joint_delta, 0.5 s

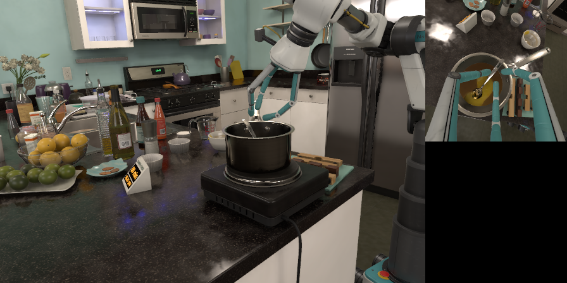R joints 113 -2 -124 46 -80 101 35, 669 -85 222, 8 -58 -81, -100 -5 -6, 28, tips 0 -20 199, 18 10 200, -18 10 200. Torso joints 407. Base. Camera 1134 529 371, -45 -85 -28, -87 48 -5

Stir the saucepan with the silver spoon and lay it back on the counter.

R414440482295515556446499t500500500i500500500m500500500 B500500500
